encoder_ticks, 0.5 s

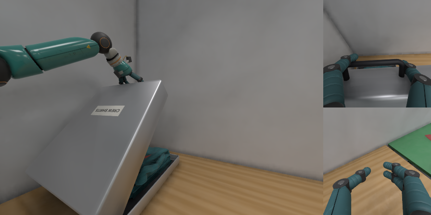R joints 46 7 25 109 -5 -85 94, 617 -367 256, 84 -19 -50, -29 -95 -13, 28, tips 0 -23 145, 12 22 147, -12 22 147. L joints 47 87 -7 91 -110 71 -71, 567 527 421, 80 12 -58, 11 -99 -7, 110, tips 0 62 147, 12 -51 148, -12 -80 143. Torso joints 486. Base. Head 38 0. Camera 179 55 316, 79 62 0, 62 -79 0
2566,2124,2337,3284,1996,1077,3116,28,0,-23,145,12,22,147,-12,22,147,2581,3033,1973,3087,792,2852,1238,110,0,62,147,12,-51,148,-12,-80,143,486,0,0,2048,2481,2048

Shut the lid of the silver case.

2567,2124,2336,3286,1996,1076,3116,28,0,-24,146,12,22,147,-12,22,147,2670,2978,1899,3002,773,2888,1191,96,0,42,149,12,-50,148,-12,-55,151,486,0,0,2048,2481,2048
